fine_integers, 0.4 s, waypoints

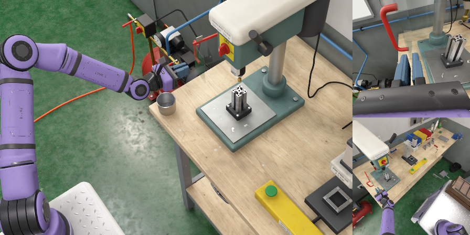R 423 -772 1096, -9 -99 -13, -100 9 1, 7. Camera -591 -168 2462, 51 -28 -81, -57 -82 -9
42339,-77172,109629,12354,-13490,10720,750

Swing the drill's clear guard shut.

48846,-80483,112147,11947,-13328,10802,50
